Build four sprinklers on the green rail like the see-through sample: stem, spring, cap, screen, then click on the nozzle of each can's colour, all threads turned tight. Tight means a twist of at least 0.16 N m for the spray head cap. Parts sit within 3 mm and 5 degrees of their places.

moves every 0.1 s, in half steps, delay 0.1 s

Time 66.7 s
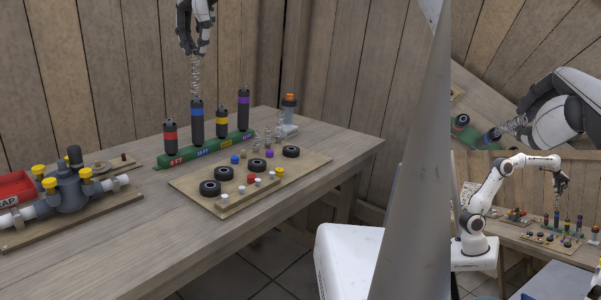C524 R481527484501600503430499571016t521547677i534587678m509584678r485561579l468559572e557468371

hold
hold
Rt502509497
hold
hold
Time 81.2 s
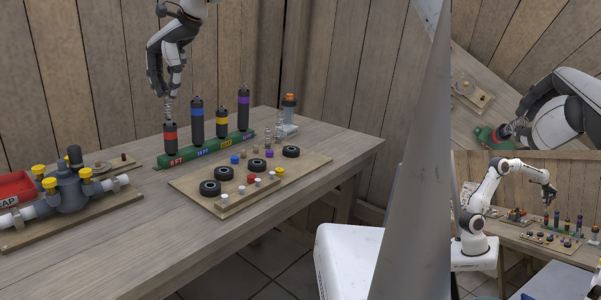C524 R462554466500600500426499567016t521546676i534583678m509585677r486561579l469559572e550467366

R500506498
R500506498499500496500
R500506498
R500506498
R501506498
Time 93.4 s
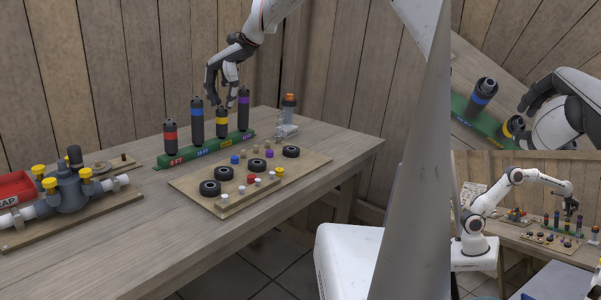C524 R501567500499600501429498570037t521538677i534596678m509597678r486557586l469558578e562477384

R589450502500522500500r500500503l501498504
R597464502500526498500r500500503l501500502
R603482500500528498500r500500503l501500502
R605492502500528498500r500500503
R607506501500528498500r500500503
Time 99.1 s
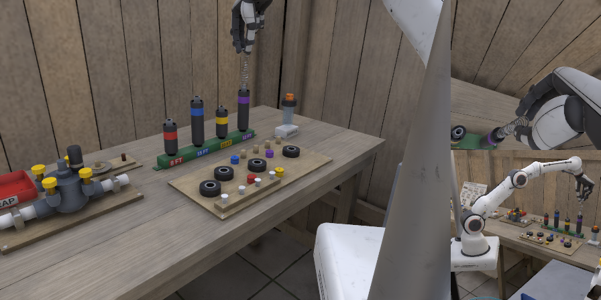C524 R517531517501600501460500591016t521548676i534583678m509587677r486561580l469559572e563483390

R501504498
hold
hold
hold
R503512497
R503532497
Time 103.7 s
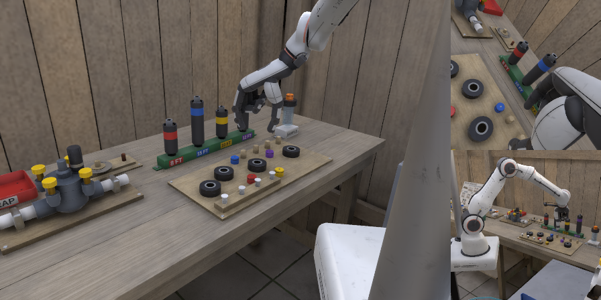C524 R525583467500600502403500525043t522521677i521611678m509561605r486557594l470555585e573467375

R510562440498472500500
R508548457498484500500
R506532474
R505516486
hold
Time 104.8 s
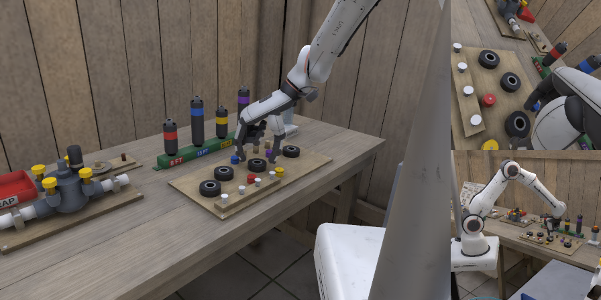C524 R525599456500600500401500511037t522526677i522607678m509562606r486557594l470555585e573470379

R501510498t500504500i500495500
Rt500504500i500495500
Rt500504500i500495500
Rt500502500i500498500
Rt500506499i500494499m500500497r500500498l501500498
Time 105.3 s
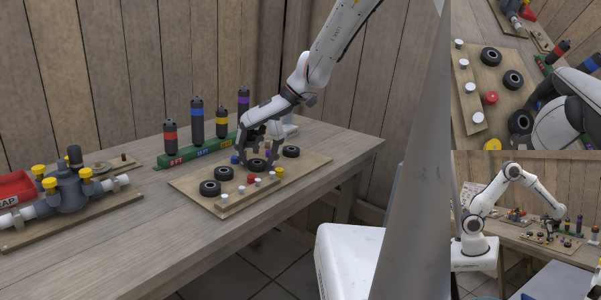C524 R525602456500600500401500511029t522531677i522601678m509561606r486557594l470555585e572471380

Rt501511498i501489498m500499495r500500496l501500496
R502496500t501512497i501488497r500500496
R499482502t501513497i502487497m500500495r500500496l501501496
R494462510500502500500m500500495r500500496l501501496
R484440526502510500500i501487498m500500495r500501496
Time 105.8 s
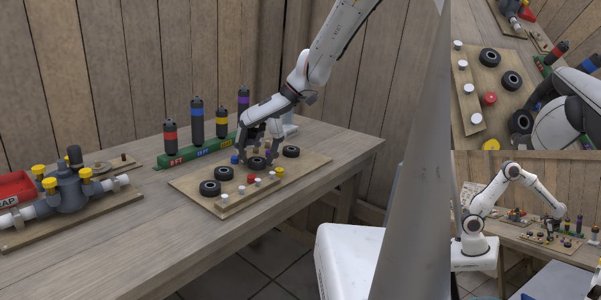C524 R524600457500600500401500511027t522532676i522600678m509561599r486557589l470556580e572471380

R475430543500518500500m500500496r500501496l500501497
R468426555500524500500m500500496r500501496l500501497
R465428562500528500500m500500496r500501496l500501497
R463430562502530500500
R460432565502532501500m500502498r499501497l500501498
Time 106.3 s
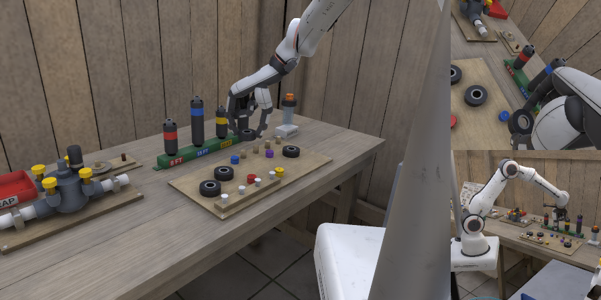C524 R515580472500600500406501533027t522532676i521600678m509561591r486558582l470558574e570468377

R459436569502532501500
R459442571502532500500t500513498m500502498r499502498l500501498
R459448571504534499500
R457454572504536501500
R462472564504530501500
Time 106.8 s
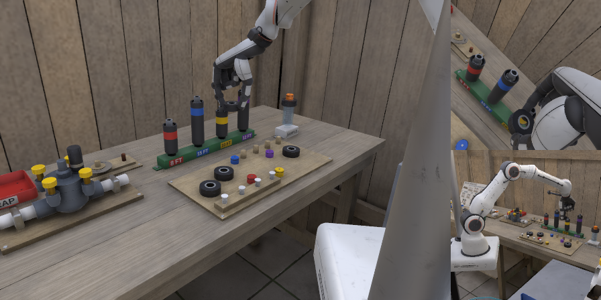C524 R504565491500600499421500561028t521532676i521600678m509564589r485560579l469559572e564473381

R468490557504524501500
R480508536504514499500
R492516516
R497514503502500501500
hold
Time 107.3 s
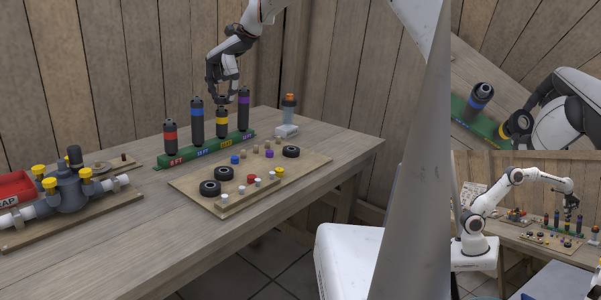C524 R499566500501600500428500569028t521532676i521600678m509564589r485560579l469559572e560479386

hold
hold
R501500498
R501504498
R501508498
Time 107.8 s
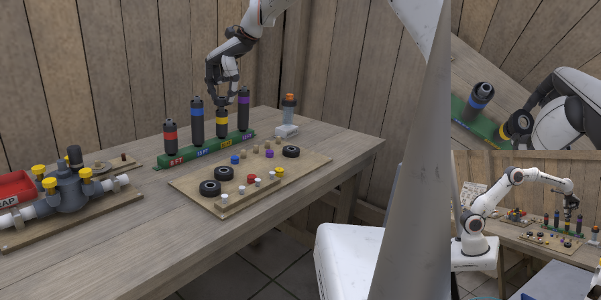C524 R499567500500600501428499569028t521532676i521600678m509564589r485560579l469559572e560479386

R501508498
R501508498
R501508498
R501508498
R501508498
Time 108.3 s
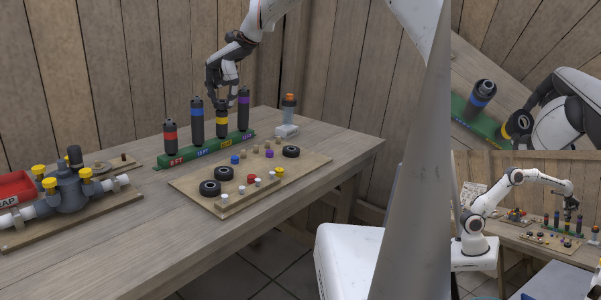C524 R499570500500600501428499569028t521532676i521600678m509564589r485560579l469559572e560480386

R501508498
R503508497
R503508497
R501506498
R501508498
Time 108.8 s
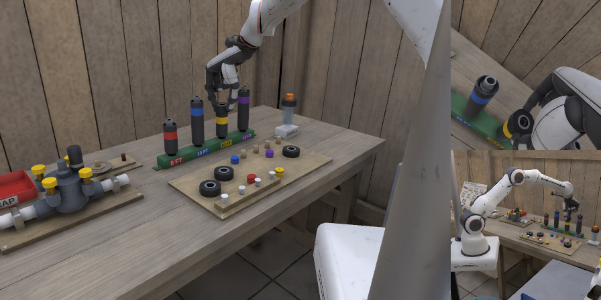C524 R499572500500600501428499569028t521532676i521600678m509564589r485560579l469559572e560481387

R501508498
R501504498
hold
R501502498
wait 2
Rt501507499i501494499m500500502r500499501l500500501
Rt500496500i500504500m500500503r500499503l500499502
Rt497496500i503505500m500499504r500499504l501499503
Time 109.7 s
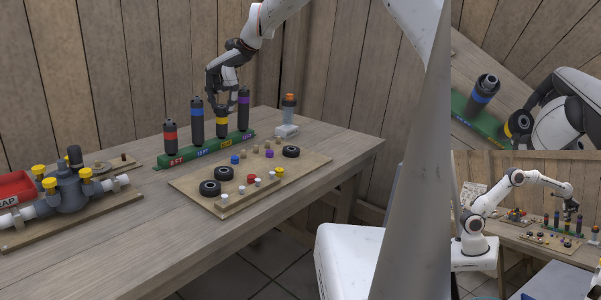C524 R499574500500600501428499569028t521532676i521600678m509564589r485560580l469559572e560481387

Rt488498500i512502500m500499503l501499503
Rt478505500i520495500m500500503r500500503
Rt476512500i522488500m500500503l501500502
Rt484513500i514488500r500500502
Rt497513500i504489499m500500502
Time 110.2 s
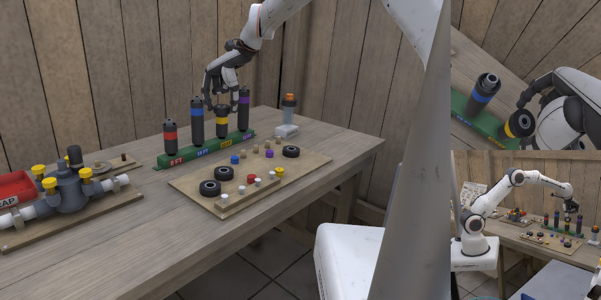C524 R499574500500600501428499569021t495536677i546595678m509563596r486559585l469558577e560481387

Rt507513500i495488498r500500501l500500501
Rt511514500i492487497m500500501r500499501
Rt513509501i493490498m500500501
R501496498t513508500i492491497r500500501l501500501
Rt515508499i491492497
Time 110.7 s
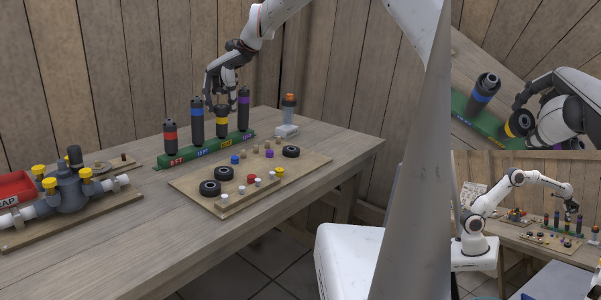C524 R499574500500600501428499569012t495542677i546589678m509563597r486558587l469558578e560481387

Rt515508499i489493497r500500501
Rt517508498i488492497m500500501
Rt518509497i488491496
Rt517511497i488490496
Rt515513497i490488497
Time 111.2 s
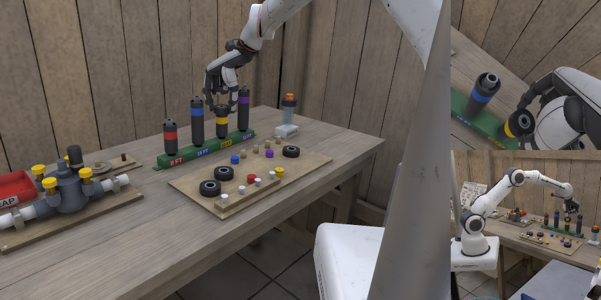C524 R499575501499600501428499569024t508534677i534598679m509563598r486558588l469558579e560481387

Rt512514497i493487497
Rt504499500i496501500
Rt502496499i499503500
Rt500495499i501504500
Rt493498500i508502500
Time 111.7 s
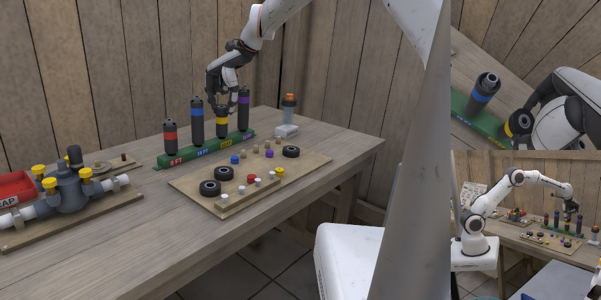C524 R499574500499600501428499569031t520531677i521603678m509563599r486558588l469558579e560481387

Rt482503500i518497500
Rt476510500i523490500
Rt479513500i518488500
Rt491512500i508489499
R501498498t503513500i498488498
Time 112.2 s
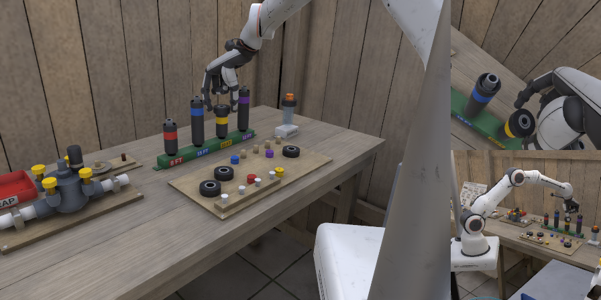C524 R499574500500600501428499569021t495536676i547595679m509563599r486558588l469558579e560481387

Rt510514500i492486497
Rt513510501
Rt513508501i493491498
Rt514507500i491492497
Rt515508499i489493497
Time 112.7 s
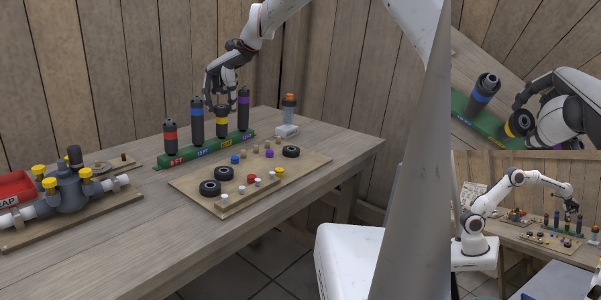C524 R499574500500600501428499569013t496541677i546590678m509563599r486558588l469558579e560481387

Rt517508498i488493496
Rt518509498i488492497
Rt518511497i489490497
Rt517512497i490488497
Rt514514497i492487497
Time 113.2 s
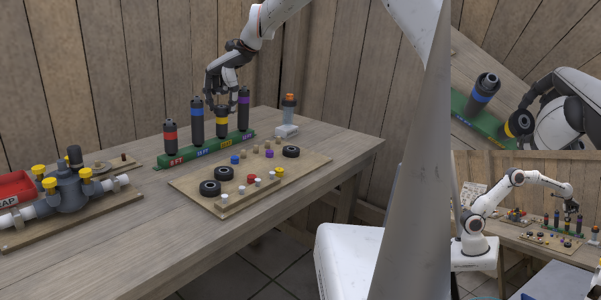C524 R499575501500600501428499569026t513533677i529599679m509563599r486558588l469558579e560481387

Rt506500499i494501499
Rt502497499i497503500
Rt501496499i500504500
Rt496497500i504502500
Rt486501500i514499500
